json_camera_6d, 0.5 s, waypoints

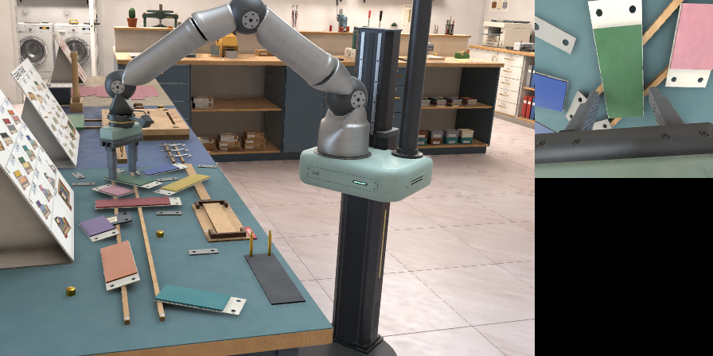R -377 -19 1598, -4 96 28, -48 23 -85, 65. Camera 471, 4 -96 -28
{"arm": {"position": [-0.377, -0.019, 1.598], "rotation": [0.875, 0.172, -0.453, -0.483, 0.228, -0.845], "gripper": 0.065}}

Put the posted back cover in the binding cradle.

{"arm": {"position": [-0.334, -0.025, 1.536], "rotation": [0.828, 0.191, -0.528, -0.560, 0.211, -0.801], "gripper": 0.065}}
